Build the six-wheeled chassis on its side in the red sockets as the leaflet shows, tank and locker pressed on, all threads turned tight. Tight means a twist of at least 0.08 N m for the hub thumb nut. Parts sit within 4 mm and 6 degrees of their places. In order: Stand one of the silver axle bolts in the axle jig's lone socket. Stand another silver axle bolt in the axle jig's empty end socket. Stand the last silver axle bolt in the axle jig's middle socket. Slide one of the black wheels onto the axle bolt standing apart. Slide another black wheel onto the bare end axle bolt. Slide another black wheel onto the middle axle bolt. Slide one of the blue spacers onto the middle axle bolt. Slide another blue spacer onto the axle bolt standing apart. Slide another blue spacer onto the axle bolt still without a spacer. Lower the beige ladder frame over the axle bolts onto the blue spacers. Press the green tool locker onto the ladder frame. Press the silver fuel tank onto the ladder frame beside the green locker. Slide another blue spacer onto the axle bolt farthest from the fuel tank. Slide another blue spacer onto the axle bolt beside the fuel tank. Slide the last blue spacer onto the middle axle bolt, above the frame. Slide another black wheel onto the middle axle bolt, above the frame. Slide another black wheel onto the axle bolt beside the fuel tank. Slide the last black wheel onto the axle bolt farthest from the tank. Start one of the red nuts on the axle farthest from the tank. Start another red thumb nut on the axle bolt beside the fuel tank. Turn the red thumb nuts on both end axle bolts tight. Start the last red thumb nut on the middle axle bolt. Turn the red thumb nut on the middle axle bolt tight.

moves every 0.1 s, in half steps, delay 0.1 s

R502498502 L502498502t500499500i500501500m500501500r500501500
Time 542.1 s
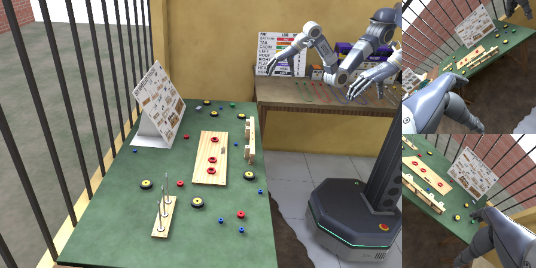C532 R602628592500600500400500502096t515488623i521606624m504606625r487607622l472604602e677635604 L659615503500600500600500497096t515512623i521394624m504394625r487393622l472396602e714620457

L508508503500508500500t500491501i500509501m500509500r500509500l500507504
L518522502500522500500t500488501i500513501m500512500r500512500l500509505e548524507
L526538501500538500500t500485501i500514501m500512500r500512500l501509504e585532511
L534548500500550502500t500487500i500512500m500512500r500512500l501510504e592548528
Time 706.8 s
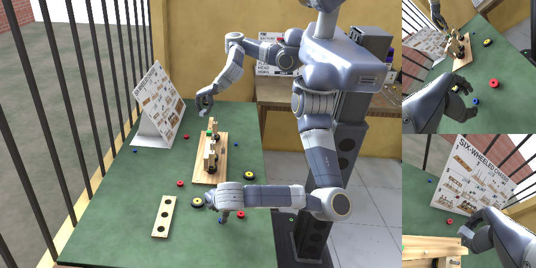C532 R509652540498600502411497545017t516531624i524563625m507562626r490542556l478542551e545595605 L521682416499600505516505401034t515478624i524429625m506429625r490460566l479461560e595649397

R529478413500450500500e471490467
R523506434498462500500e480502476
R514530465498478500500
R505542488498492500500
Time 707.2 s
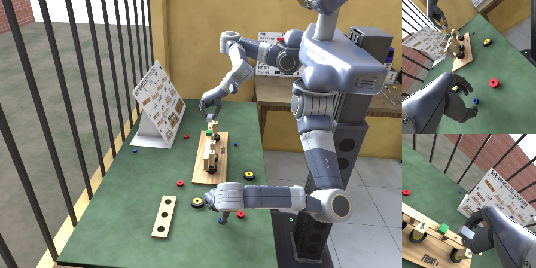C532 R515650522497600501401497512017t516531624i524563625m507562626r490542556l478542551e538592597 L521682416499600505516505401034t515478624i524429625m506429625r490460566l479461560e595650396

R502532500
R502514502
hold
hold
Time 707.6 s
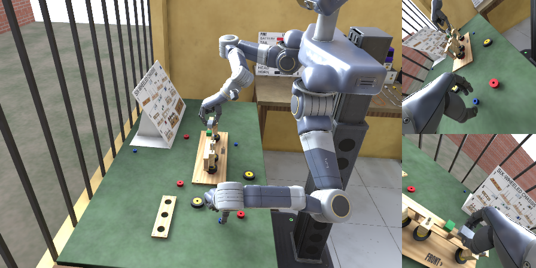C532 R515656521498600500401498510017t516531624i524563625m507562626r490542556l478542551e538596596 L521682416499600505516505401034t515478624i524429625m506429625r490460566l479461560e595650396

hold
R504500504500496500500
R503502506502492500500
hold
R502500504500498502500t503521493m498487494r500501500
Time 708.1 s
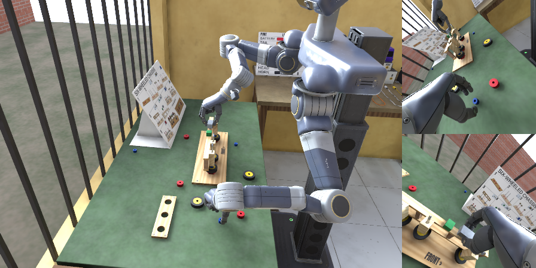C532 R515656522498600501400498507017t516531624i524563625m507562626r490542556l478542551e539596597 L521682416499600505516505401034t515478624i524429625m506429625r490460566l479461560e595650396

R502504502
R502508502
R502508502
R502508502
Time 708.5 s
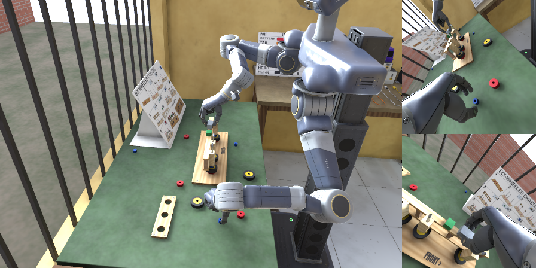C532 R515657522497600501400497506017t517530624i524563625m505561625r490543556l478542551e539597598 L521682416499600505516505401034t515478624i524429625m506429625r490460566l479461560e595650396

hold
R504502500
hold
R502500500
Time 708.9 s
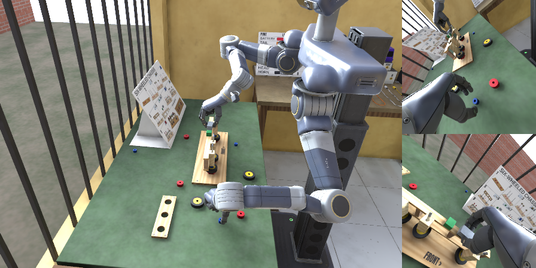C532 R515659522497600501400497506017t517530624i524563625m505561625r490543556l478542551e539598598 L521682416499600505516505401034t515478624i524429625m506429625r490460566l479461560e595650396

Rt501522492i498489496m500489495
hold
hold
R502502502
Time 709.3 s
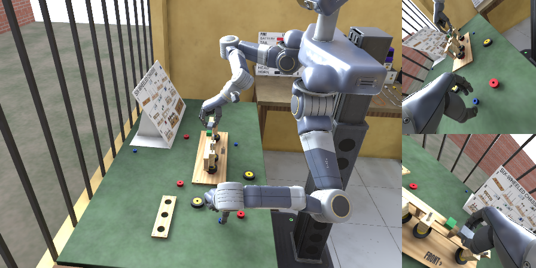C532 R515659522497600501400497506016t516530624i523563625m506561625r490543556l478542551e539598598 L521682416499600505516505401034t515478624i524429625m506429625r490460566l479461560e595650396

R502506502500498500500
R502508502
R504508502
R504506500t500522493
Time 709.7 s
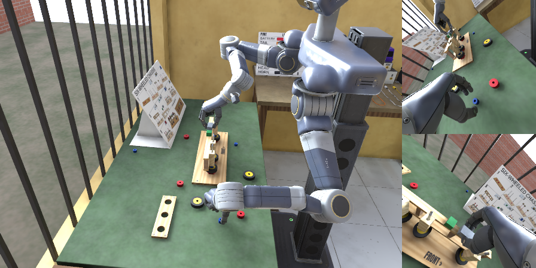C532 R515660522497600501400497505016t516531624i523563625m506561625r490543556l478542551e539599598 L521682416499600505516505401034t515478624i524429625m506429625r490460566l479461560e595650396

R504506500
hold
R504506502
hold
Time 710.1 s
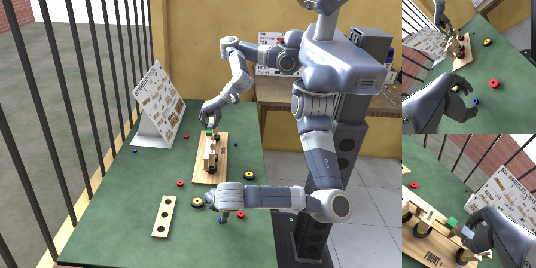C532 R515660522497600501400497505016t516530624i523563625m506561625r490543556l478542551e539599598 L521682416499600505516505401034t515478624i524429625m506429625r490460566l479461560e595650396

hold
R504504502t500517495i499492498m500491497 L502508502t500496500i500504500m500504500
R504502502t500506498i500497499m500497499 L502518502t500495500i500505500m500505500
Rt500499500i500501500m500501500 L502522502t500495500i500505500m500505500
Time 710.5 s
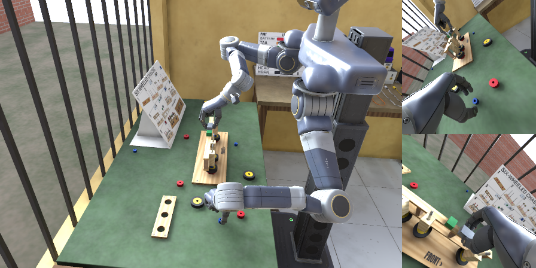C532 R515660522497600501400497505017t516530624i523563625m506561625r490543556l478542551e539599598 L521682416499600505516505401032t515477624i524430625m506430625r490460566l479461560e595650396

R504500502t500498500i500502500m500502500 L502518502t500496500i500505500m500505500
Rt500497500i500503500m500503500 L502510500t500496500i500505500m500505500
Rt500496500i500504500m500504500 L502504500t500496500i500505500m500505500
Rt500494500i500507500m500508500r500499502l500499504 Lt500496500i500505500m500505500
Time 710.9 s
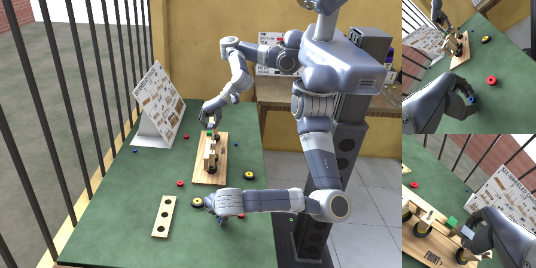C532 R515660522497600501400497505022t516528624i523566625m506564626r490543556l478542551e539599598 L521687416499600505516505401020t515471624i524436625m506437625r490460566l479461560e596652398

R502498500r500498506l500499503 Lt500496500i500505500m500505500
Ri500502501r500498506l501498506 Lt500496500i500505500m500505500
Rr500500502l500500503 Lt499500500i500506500m500505500
Rt499500500i500499500r500500502l500500503 Lt500496499i499502499m500501499r500500499
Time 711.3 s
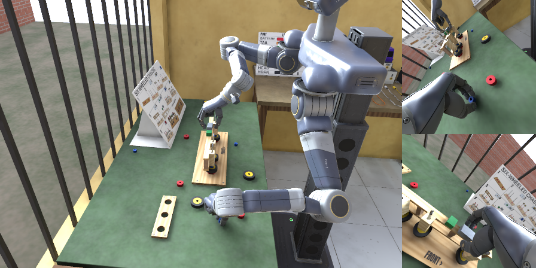C532 R515660522497600501400497505034t516522624i524572625m506571626r490541561l478540555e539599598 L521687416499600505516505401011t515468625i524442626m506442626r490460566l479461560e596652398

Rr500500502l500500502 Lt500493498i499502499m500502499r500500497l500500498
Lt501492498i499500499
Rr500500502 Lt501492498i500503499m500503499r500500497l501500497
R503488508r500500502l501500501 L502488504m500504498r500500497
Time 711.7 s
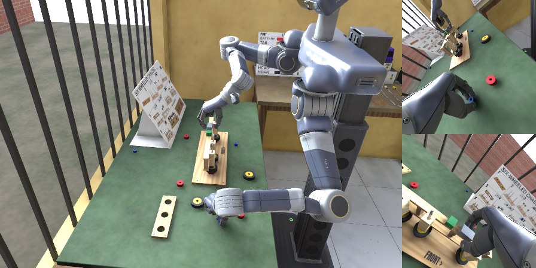C532 R515660522497600501400497505034t515522624i523571625m506572626r490541564l478540558e539599598 L521687416499600505516505401010t515467624i524442626m506442626r490460564l478461558e596652398

R502466518e516474520 L501468512500498500500i499504499l501499498e494498497
R504442537l500499501e534460540 L498448536500496500500r500500497l500500498e493494493
R510422555500496500500e560452562 L495440572500492500500e488500497
R519430572500486498500e598462584 L494438596500488500500r499499498l500499498e481506504
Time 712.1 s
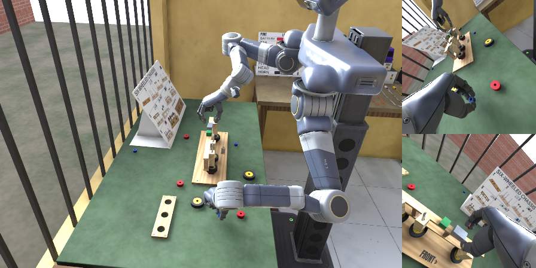C532 R515653526497600501400497505034t515522624i524571625m506572626r490541565l479539559e543594603 L521680420499600505518505402009t515467624i524443626m507443625r490460561l479460556e595651397

R529458589500474496500e642488601 L493436604500488500500e472506503
R536482598500464498500e681510597 L494438600500488500500e462500498
R540498599500460498500e702524573 L494442594500488500500e454496495
R542506597500458498500e703516539 L495444590502488500500e444490494
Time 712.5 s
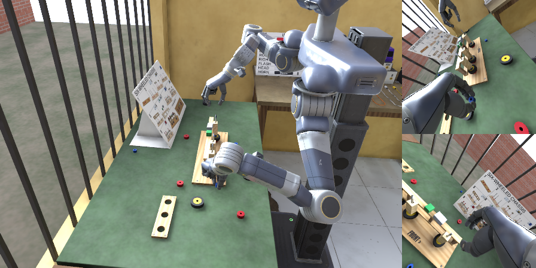C532 R521643544499600501401499487034t515522624i524571625m506572626r490541566l478539560e573590623 L519667442499600505526505404009t515467624i524443626m507443625r490459559l479459554e589652397

R541516595500460498500e684516511 L493444592502488500500e430484493
R535528588500464498500e648532491 L490442595502488500500e412474493
R526548563500472500500e592542485 L490440597502488500500
R515568534500484500500e543532490 L492444594500488500500
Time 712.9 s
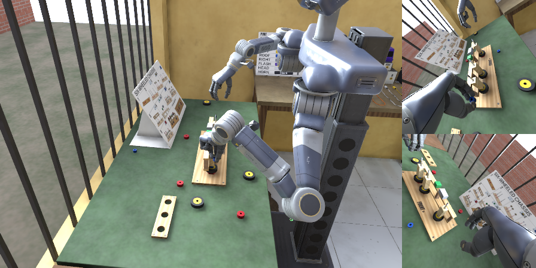C532 R530646565500600500409500458034t515522624i524571625m506572626r490541566l478539560e613595627 L517654463499600505535505406009t515467624i524442626m507444625r490459559l479459554e572648395

R507564515e511520495 L497470568500492500500
R504546504502498500500 L498500536502494502500
R504524498 L501510512
R504506496 L504506500
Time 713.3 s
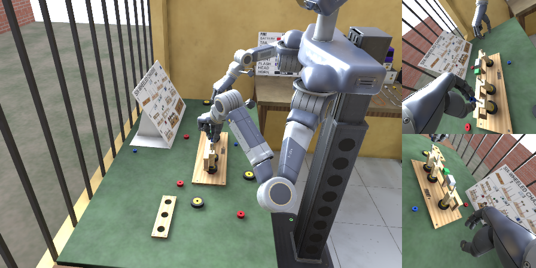C532 R531660570500600499413500451034t515522624i524571625m506572626r490541566l478539560e618601626 L515647478498600504541504409009t515467624i524442626m507444625r490459559l479459554e556642397

hold
hold
hold
hold
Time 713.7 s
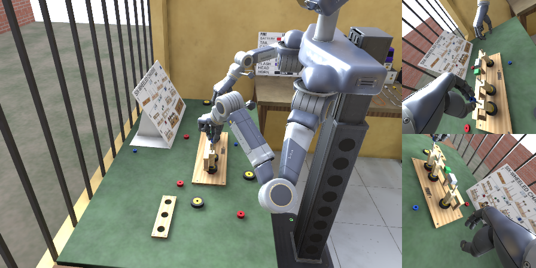C532 R531660569500600500413500451034t515522624i524571625m506572626r490541566l478539560e618602625 L516648478498600505541505409009t515466624i524443626m507444625r490459559l479459554e557643398

hold
L502500496
hold
Lt500495499i500503499m499501500
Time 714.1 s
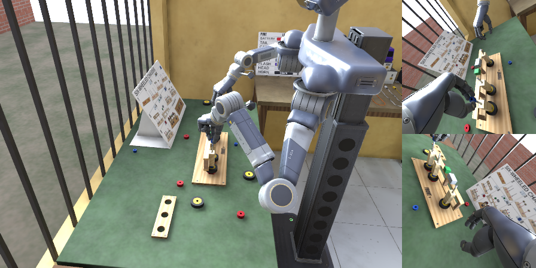C532 R531660570500600500413500451034t515522624i524571625m506572626r490541566l478539560e618602626 L516648478498600505541505409008t516466624i523443626m507444625r490459559l479459554e557643398

Lr500500501
Ll500501501
Lm500502499
L500500500
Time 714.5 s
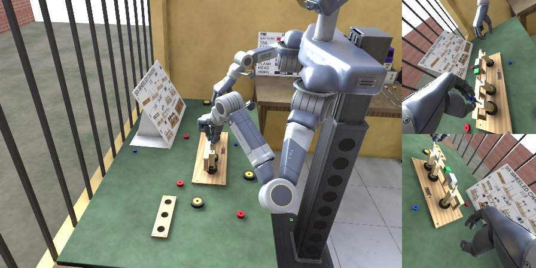C532 R531660570500600500413500451034t515522624i524571625m506572626r490541566l478539560e618602626 L516648478498600505541505409008t515466625i524443626m506443625r490459560l478460554e558643397

L498502500
hold
L500500500
L502510500
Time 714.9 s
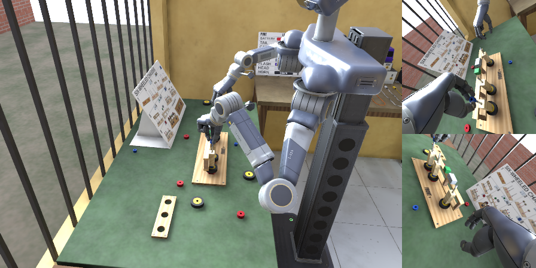C532 R531660570500600500413500451034t515522624i524571625m506572626r490541566l478539560e618602626 L515649478498600505541505409009t515467625i524442626m506443625r490459560l478460555e558643398

L502520500t501494499i499504499
L502532498
L502540498t501494498
L502538500i499505498
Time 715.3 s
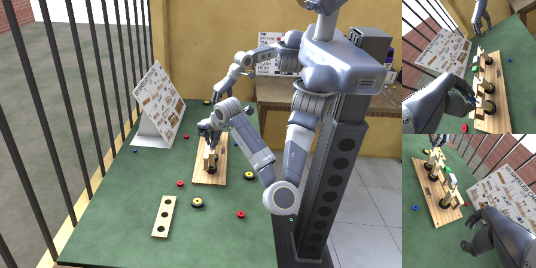C532 R531660570500600500413500451034t515522624i524571625m506572626r490541566l478539560e618602626 L515654478498600505541505409009t515466625i524442626m506443625r490459560l478460555e561646399

L502530500t501494498
L500518498l501499499
Lr500499499
hold
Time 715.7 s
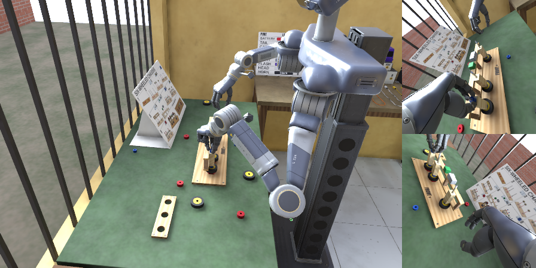C532 R531660570500600500413500451034t515522624i524571625m506572626r490541566l478539560e618602626 L515660478498600505541505409008t515466624i524443625m506444625r490459560l478459554e566650400

hold
L502500498t501496499i499502499m500501500
Lt500499500i500501500m500501500
L502498498t500501500i500499500m500499500
L498494498t500503500i500498500m500497500
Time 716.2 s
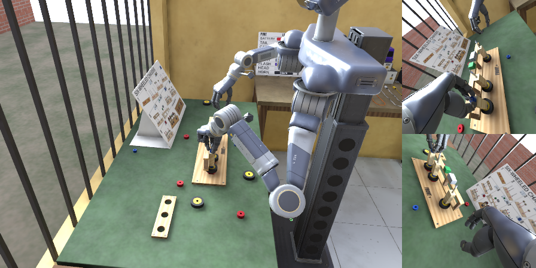C532 R531660570500600500413500451034t515522624i524571625m506572626r490541566l478539560e618602626 L515660478498600505541505409009t515467625i525442626m506443625r490458559l479459554e566650400

L485484492t500504500i500496500m500496500
L465474486t500507500i500492500m500491500r500501502l500501501
L440474494500494500500t500509500i500488500m500488500r500502503
L421482506500486500500r500501505l500501502e441466504
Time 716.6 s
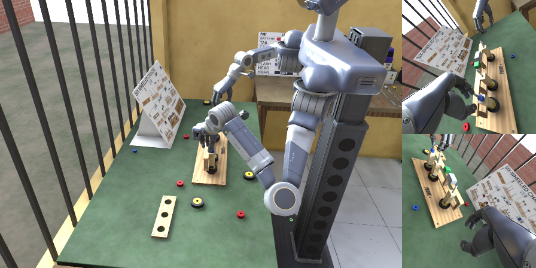C532 R531660569500600500413500451034t515522624i524571625m506572626r490541566l478539560e618602626 L509656477498600504542505409022t515473625i524436626m506436625r490459560l478460554e562647399

L409502527500478500500i499495500r500500504e440474518
L405522545500472500500t500501500r500500502l500500502e438486536
L404532554502470502500r500500502e441492546
L402534556502468502500l500500502e442492552
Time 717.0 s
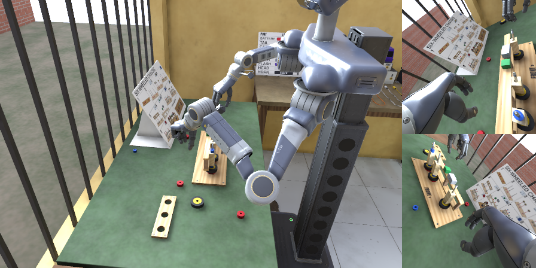C532 R531660569500600500413500451034t515522624i524571625m506572626r490541566l478539560e618602626 L488658484498600504557504418035t515478625i524428626m506429625r490460564l478460557e548642404

L402534554500468502500e442488558
L402534554500468502500l501500502e445486563
L402534554500468504500e447484569
L402534554500468504500e450480575
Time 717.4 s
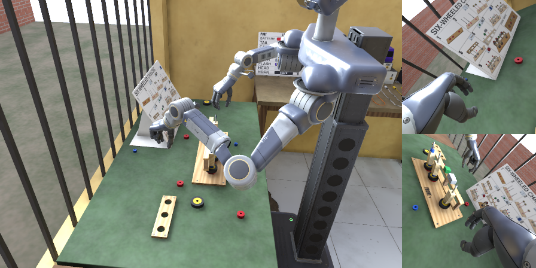C532 R531660570500600500413500451034t515522624i524571625m506572626r490541566l478539560e618602625 L466665496498600503575504434035t515478625i524428626m506429625r490460566l479460559e534638417

L402534554502468502500l500501501e453476584
L404534552502468502500e456472592
L409532549500470504500e462468597
L417530544500474504500e471466602
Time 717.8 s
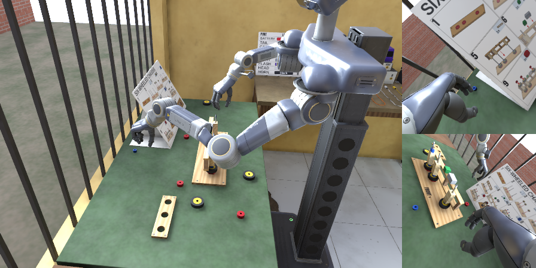C532 R531660570500600500413500451034t515522624i524571625m506572626r490541566l478539560e619602625 L444673509497600502589504454035t515478625i524428626m506429625r490460566l479461560e523632435

L447534531500482504500e486476579
L476538514500490504500
L492528501
L498512496
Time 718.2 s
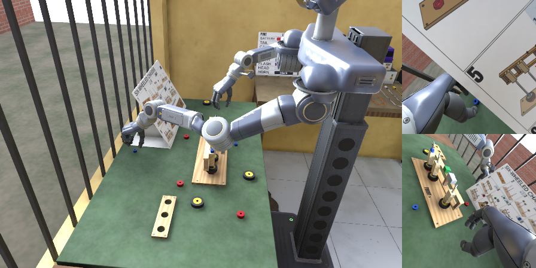C532 R531660570500600500413500451034t515522624i524571625m506572626r490541566l478539560e619602625 L433681515496600502593505464035t515478625i524428626m506429625r490460566l478461560e519627452

L500502496
hold
hold
hold
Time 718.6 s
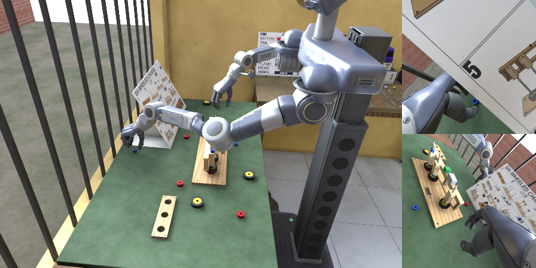C532 R531660570500600500413500451034t515522624i524571625m506572626r490541566l478539560e619602625 L433682514495600502593505464035t515478625i524428626m506429625r490460566l478461560e520628453

L504508498t500496500i500504500m500504500
L504518496t500494500i500506500m500505500
L502522496i500506500m500505500
L502520498t500495500i500506500m500505500
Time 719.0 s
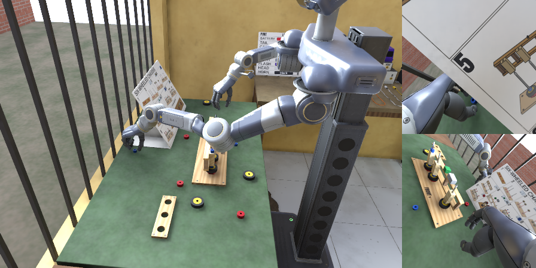C532 R531660570500600500413500451034t515522624i524571625m506572626r490541566l478539560e619602625 L433685514495600502593505464026t515474625i524433626m506433625r490460566l478461560e520629453

L502510498t500495500i500506500m500505500
L502502498t500495500i500506500m500505500
Lt500495500i500506500m500505500
Lt500495500i500506500m500505500
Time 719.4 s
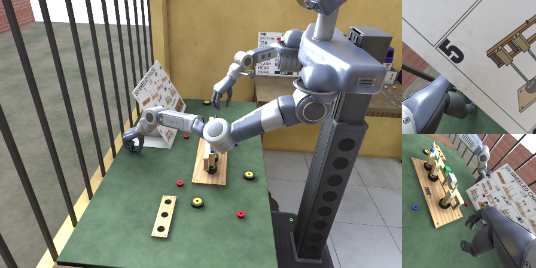C532 R531660570500600500413500451034t515522624i524571625m506572626r490541566l478539560e619602625 L433687514495600502593505464014t515468625i524440626m506439626r490460566l478461560e521629454

Lt500495500i500507500m500505500
Lt500497499i500502499m500501499
Lt501493497i499503498m500502498r500500499l500500498
Lt501492497r500500497l501500497
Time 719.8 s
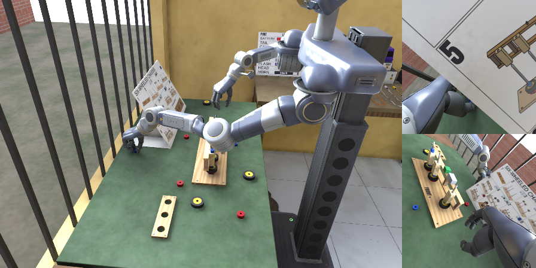C532 R531660570500600500413500451034t515522624i524571625m506572626r490541566l478539560e619602625 L433687514495600502593505464010t515467625i524444626m506441626r490460566l478461560e521629454

L502496496t501494498
L502476496t500496499r500500497l501499497
L502448498
L502414500r500499498
